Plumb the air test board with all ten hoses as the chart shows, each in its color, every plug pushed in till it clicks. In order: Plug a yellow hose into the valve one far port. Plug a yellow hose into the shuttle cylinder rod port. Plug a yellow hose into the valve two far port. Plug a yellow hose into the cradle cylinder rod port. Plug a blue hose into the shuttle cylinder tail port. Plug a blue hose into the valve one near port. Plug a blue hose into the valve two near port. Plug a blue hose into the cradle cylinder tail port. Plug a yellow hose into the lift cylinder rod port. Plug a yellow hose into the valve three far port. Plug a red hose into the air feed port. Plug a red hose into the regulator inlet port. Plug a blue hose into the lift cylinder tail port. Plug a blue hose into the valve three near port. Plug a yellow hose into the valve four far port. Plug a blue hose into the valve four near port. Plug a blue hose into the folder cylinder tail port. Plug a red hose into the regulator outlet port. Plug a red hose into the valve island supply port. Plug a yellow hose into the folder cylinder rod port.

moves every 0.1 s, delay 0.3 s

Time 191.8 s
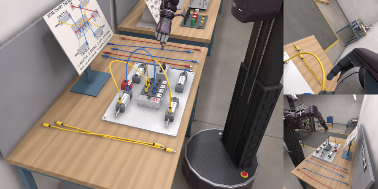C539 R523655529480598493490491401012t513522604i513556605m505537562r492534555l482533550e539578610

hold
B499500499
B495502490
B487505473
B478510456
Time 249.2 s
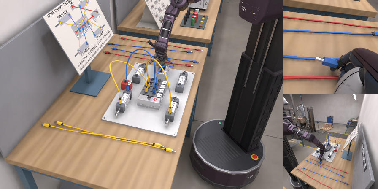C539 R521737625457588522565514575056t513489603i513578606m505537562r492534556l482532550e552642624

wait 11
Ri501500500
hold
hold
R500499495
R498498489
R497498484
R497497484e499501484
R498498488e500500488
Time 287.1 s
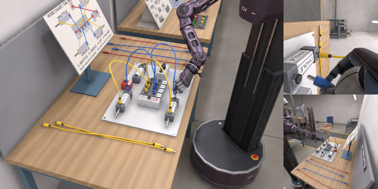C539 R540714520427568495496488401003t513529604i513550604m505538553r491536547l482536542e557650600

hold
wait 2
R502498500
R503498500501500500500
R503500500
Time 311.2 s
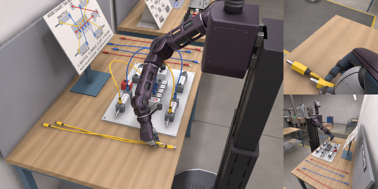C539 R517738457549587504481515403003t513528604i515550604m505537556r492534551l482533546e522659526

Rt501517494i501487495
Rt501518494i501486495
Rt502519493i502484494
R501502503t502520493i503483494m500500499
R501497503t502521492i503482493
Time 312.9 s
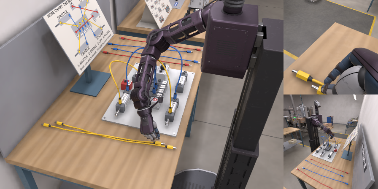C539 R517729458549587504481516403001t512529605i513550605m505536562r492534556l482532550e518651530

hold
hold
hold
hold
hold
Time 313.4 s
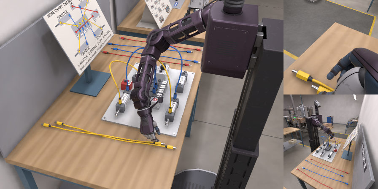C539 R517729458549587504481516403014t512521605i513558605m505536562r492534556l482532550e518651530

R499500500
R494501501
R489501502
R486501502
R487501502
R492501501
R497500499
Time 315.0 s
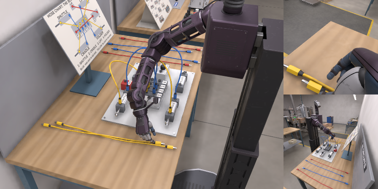C539 R513733458547588497480507402014t512521605i513558605m505536562r492534556l482532550e523658532

R505500501
R503500505
R502500508
R502500509
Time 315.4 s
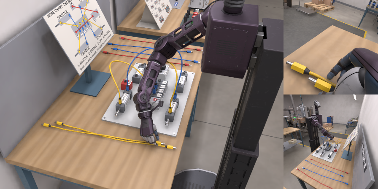C539 R516737458543590489479498402014t512521605i513558605m505536562r492534556l482532550e527661534

R502500508
R502500507
R501503503
R500507498
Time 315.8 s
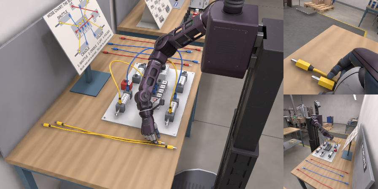C539 R517737461543590489479498402014t512521605i513558605m505536562r492534556l482532550e528661537

R500508494
R500507494
R501506496
R502505497
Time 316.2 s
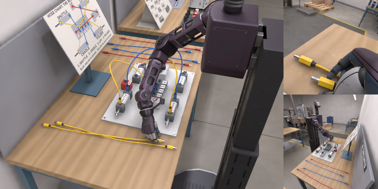C539 R517738462543589489479498402015t513520605i513558605m505536562r492534556l482532550e528662536

Rt497504500
Rt497504499
Rt496505499
Rt498508499i500495500
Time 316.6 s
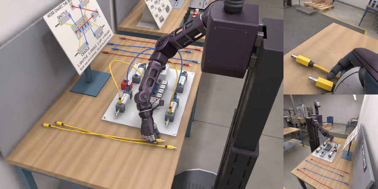C539 R517738462543589490479499402017t515517605i513558605m505536562r492534556l482532550e528662535

Rt498506500
hold
Rt498505500i500494500
Rt497506500i500494500
Ri501493500
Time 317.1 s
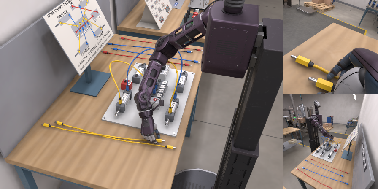C539 R517738461543590489479498402013t515520605i513555606m505536562r492534556l482532550e528662535

Rt498507499i501492499
Rt498508499i501491499
Rt498503499i501493499
Rt499514496i502486495m500500499r500500499
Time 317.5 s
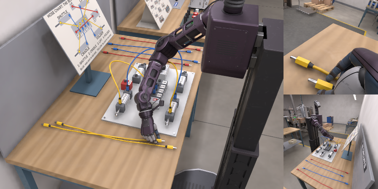C539 R517738461543589489479498402009t515523605i513552607m505536562r492534556l482532550e528662535

Rt501525490i505475488m500500497r500500498l501501498
Rt502535483i506468480r500500497
R502505499t502534484i506472483m500500497
Ri506472483m500500497r500500498l500500498
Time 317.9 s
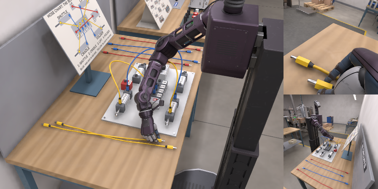C539 R517738461543589489479498402006t515524605i514547606m505536562r492534555l482532550e528662535

Rr500500498l500500498
Rm500500497r500500498
hold
Rt501533484m500500498r500500498l500500498
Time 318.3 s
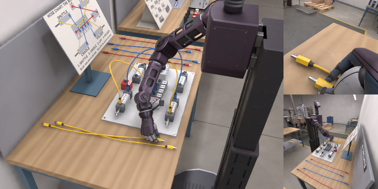C539 R517738461543589489479499402003t516525605i514545605m505537558r492534552l482533547e528662535

Rm500500498r500500498
hold
Rm500501498r499501498l500501498
hold
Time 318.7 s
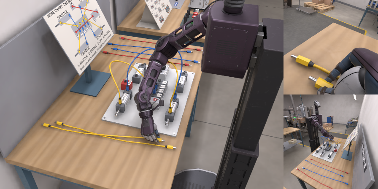C539 R517739461543589489479498402003t516525605i514545605m505537555r492533550l482533545e528662535

hold
hold
R502501498
R503497498r500501499l500501500
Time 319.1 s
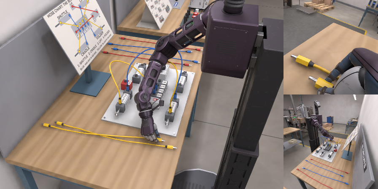C539 R517739461543589489479498402003t516525605i514545605m505538553r491534548l482534543e528662535

R502486498
R501472499t501530487i505475486m500500499
R500471500t501526490i504478489r500501499
R500483500t503529487i505475487e497492508
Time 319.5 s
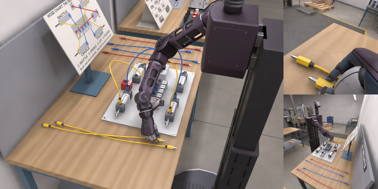C539 R517738461543589490479499402003t514526605i514546605m505538553r491535547l482535543e527661536

Rt505532485i505473484r500501500e501501502
Rt506530486i505473485
Rt506521492i504480491r500501500l500500499
Rt506516495i502486494
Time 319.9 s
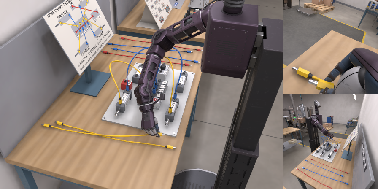C539 R517729461543590489479498402003t511527604i514547606m505538552r492536547l482535543e525656540

hold
hold
hold
hold
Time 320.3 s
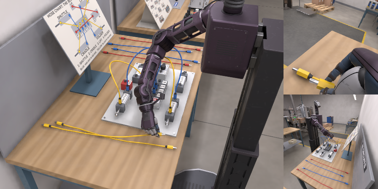C539 R517729461543589489479498402004t513526604i513547606m505538552r492537547l481535542e525656540

hold
hold
hold
hold
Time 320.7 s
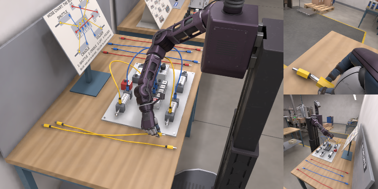C539 R517729461543589489479498402004t515526605i513547606m505538552r492537547l481535542e525656540

hold
hold
hold
hold
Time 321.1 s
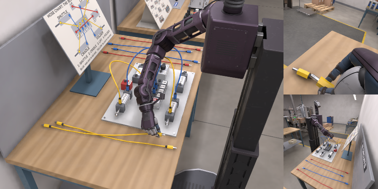C539 R517729461543589489479498402004t515527605i513547606m505538552r492537547l481535542e525656540

R500485499
R500470499
R500461500
R501461499t501519493i504481492l500500501
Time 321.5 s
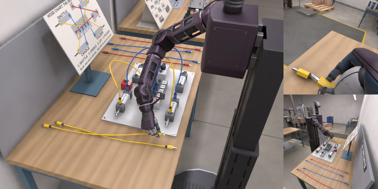C539 R517729461544589489479498402004t515527605i513547606m505538552r492537547l481535542e524655541

R501461499t501522492i504479490
R501464499t502525490i505476488
R501477499t502527488i506473486
R501491499t503530485i507471483
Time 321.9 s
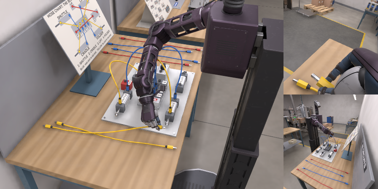C539 R517713461543590489479498402003t515527605i513547606m505538552r492537547l481535542e519644545

Rt502528487i506472485
R500500499t501520492i504479490
Rt500514495i503484493
B499499502
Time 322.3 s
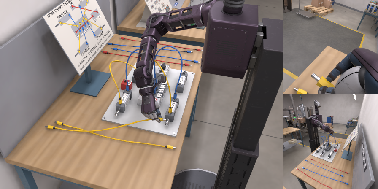C539 R517705461543590489479498402002t515528604i513548606m505538552r492537547l481535543e518639547

B493496512
B482491529
B471485545
B464481556
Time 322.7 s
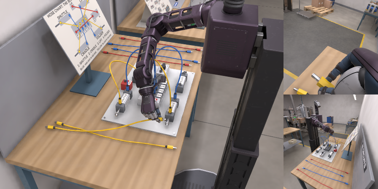C539 R517706461544589490480498402004t515527604i513547606m505538552r492537547l481535543e518640546

B463479560
B467481554
B474486542
B485492524
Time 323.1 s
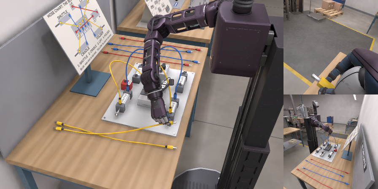C539 R534705454544589496494499400004t514526604i514547605m505538552r492537547l481535543e523639538

hold
R497501497
hold
hold
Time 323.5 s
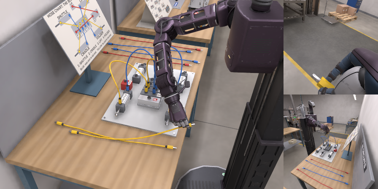C539 R547705452544590500504498400004t514526604i514547605m505538552r492537547l481535543e526640534

hold
hold
hold
Rt502516495i502485494
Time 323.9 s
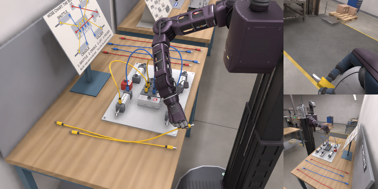C539 R546706451545589500504498400004t514526604i514547605m505538552r492537547l481535543e526640534

hold
hold
hold
hold
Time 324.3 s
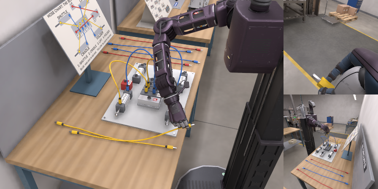C539 R546706451545589500504498400004t515526604i513547605m505538552r492537547l481535543e526640534

hold
hold
hold
hold
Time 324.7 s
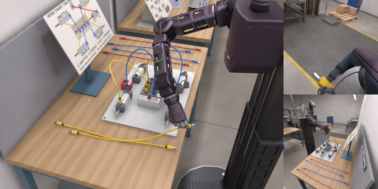C539 R546706451545589500504498400003t515527604i513548606m505538552r492537547l481535543e526640534

hold
hold
hold
hold
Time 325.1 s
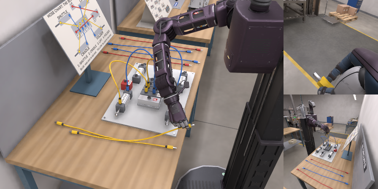C539 R546706451545589500504498400003t515527604i513548606m505538552r492537547l481535543e526640534

hold
hold
hold
hold
hold
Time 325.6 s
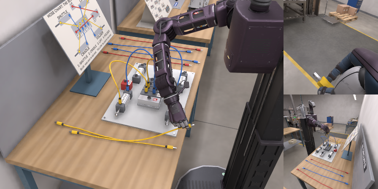C539 R546706451545589500504498400003t515527604i513548606m505538552r492537547l481535543e526640534

R499488500498501500500
R498476502496502499500t500515495
R494465507489506498500
R491461514483510497500
R487457526479516499500t500518494i504481492
R484456537478521501500t500521492i504478490
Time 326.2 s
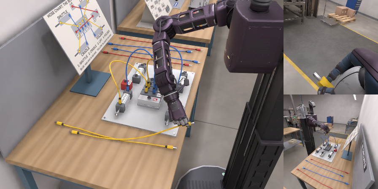C539 R545699452545589496502494400003t515527604i513548606m505538552r492537547l481535543e526637540

R483458547482523504500t501524490i505475488
R484462553488523507500t502527488i506473485
R484466555495521509500t503530486i506470483
R484470555500519510500t503531485i506470482
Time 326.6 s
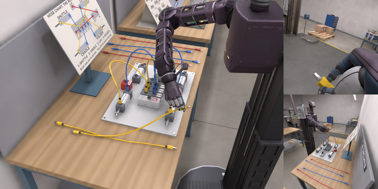C539 R539682462540583461479467408003t514527604i513547606m505538552r492537547l481535543e540635567

R485474556505516511500t503529485
R485476557508513511500
R485479559510511511500
R486483559512509510500
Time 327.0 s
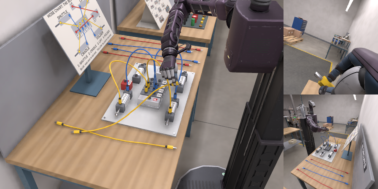C539 R532669485515584448459458419000t515529604i514546605m505538552r492537547l481535543e560623587

R486486561514506510500
R485489561515504510500
R484493561515502509500
R484495562516501509500
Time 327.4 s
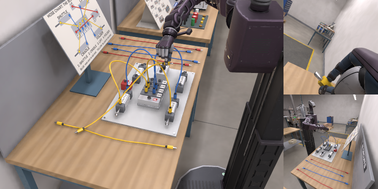C539 R525661510495592460453463420001t515529604i514546605m505538552r492537547l481535543e581615595

R485499563516500510500
R486503562516498511500
R487508563517497513500
R487512562517497515500
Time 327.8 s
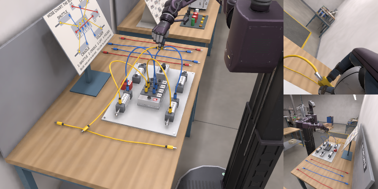C539 R519658536481596480455474414002t515528604i514547606m505538552r492537547l481535543e593612597

R488519560516497517500
R489526558514498517500
R490535553510499517500t504528487i505472484
R490543548506500517500t504525489i504475486
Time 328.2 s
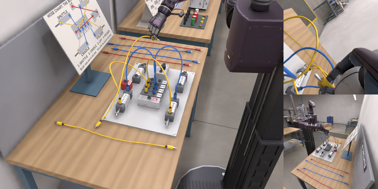C539 R513662562463593500463486408003t514527604i514547606m505538552r492537547l481535543e600612597

R490550539504500515500t504522491i504477488
R490553532504500514500t505527488i505473485
R488555525504501512500t506529486i506470482
R487557520504501511500t506531485i507469482
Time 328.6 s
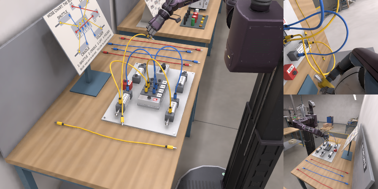C539 R509677584443582509467488406003t513527604i514547606m505538552r492537547l481535543e597614597

R487554514503501509500
R487547510502500506500i507470482
R489536505501500504500
R491527502
